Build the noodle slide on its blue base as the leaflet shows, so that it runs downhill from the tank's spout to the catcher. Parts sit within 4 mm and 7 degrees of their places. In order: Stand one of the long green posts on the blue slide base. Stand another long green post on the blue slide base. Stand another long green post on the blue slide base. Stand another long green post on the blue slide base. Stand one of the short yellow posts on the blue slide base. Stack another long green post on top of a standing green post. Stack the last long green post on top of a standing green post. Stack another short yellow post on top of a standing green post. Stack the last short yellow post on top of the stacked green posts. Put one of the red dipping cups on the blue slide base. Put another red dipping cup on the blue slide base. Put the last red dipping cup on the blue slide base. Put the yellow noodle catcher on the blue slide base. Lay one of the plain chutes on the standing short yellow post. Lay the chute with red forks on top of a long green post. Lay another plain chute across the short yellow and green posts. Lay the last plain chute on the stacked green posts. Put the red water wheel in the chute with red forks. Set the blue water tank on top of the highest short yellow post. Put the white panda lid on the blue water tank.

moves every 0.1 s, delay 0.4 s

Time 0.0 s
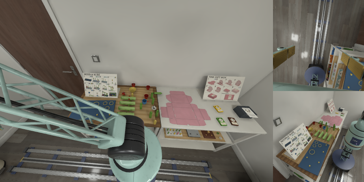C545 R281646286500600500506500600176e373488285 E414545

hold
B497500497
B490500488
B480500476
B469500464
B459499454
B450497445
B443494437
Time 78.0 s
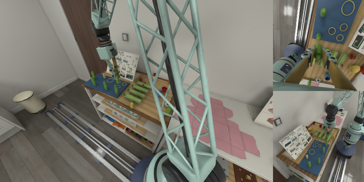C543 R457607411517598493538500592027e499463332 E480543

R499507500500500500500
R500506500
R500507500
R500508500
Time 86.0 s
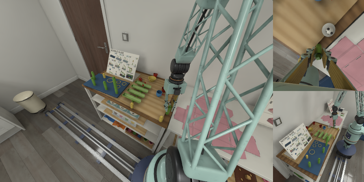C543 R565646358501598482600499505027e557454329 E480543

R454471502499494501500
R449477503499494502500
R446482504499495503500
R444484503499495503500
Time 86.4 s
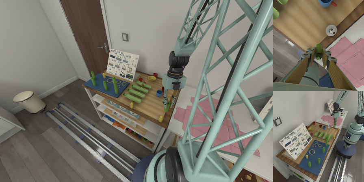C543 R558634358503599484599499510027e552449316 E480543

R444485505499495503500
R444485505499494504500
R445484507499494504500
R446484509499495503500
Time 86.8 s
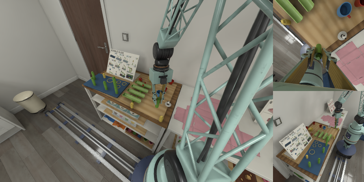C543 R537624360506599484598497519027e541445306 E480543

R446485513499495503500
R446485515499494503500
R447484518499494503500
R449484520499494503500
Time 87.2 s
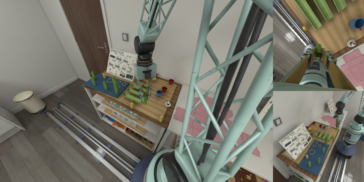C543 R513617362507598484596497528027e532444303 E480543

R451485524499494503500
R451485527500495502500
R452485530500495502500
R454485531500494502500
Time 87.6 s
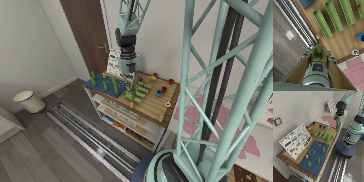C543 R491610369508598484593498536027e524446305 E480543

R456485533500494502500
R456486535500494502500
R456487537501494501500
R457489537501494501500
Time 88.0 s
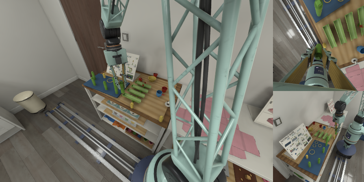C543 R471604380509598484590499544027e514450311 E480543

R457492537501495501500
R457499537501495502500
R461509534501495502500
R468518529501495501500
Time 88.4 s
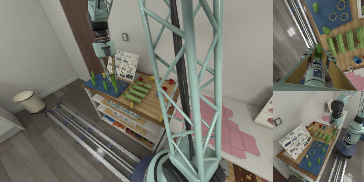C543 R455598393510598484586500551027e504456321 E480543

R478524520501496501500
R488525512502497501500
R495521507502498502500
R499514503502498502500
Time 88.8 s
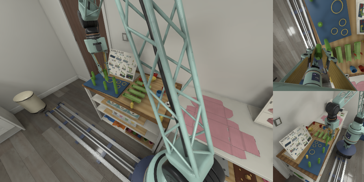C543 R436598409511598484581500558027e492466333 E480543

R500507502501499501500
R500502500
hold
hold
